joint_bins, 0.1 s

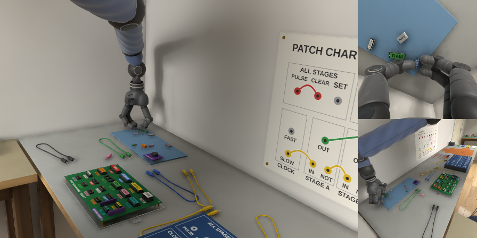R joints 78 8 -111 29 -68 13 41, 1019 -185 13, 0 0 -100, 26 97 0, 10, tips 0 -17 159, 15 16 160, -15 16 160. Torso joints 839. Camera -346 -635 507, 94 18 -30, 20 -98 4

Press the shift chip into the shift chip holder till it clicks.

128 128 128 128 128 128 128 2 128 128 128 128 127 128 128 127 128 128
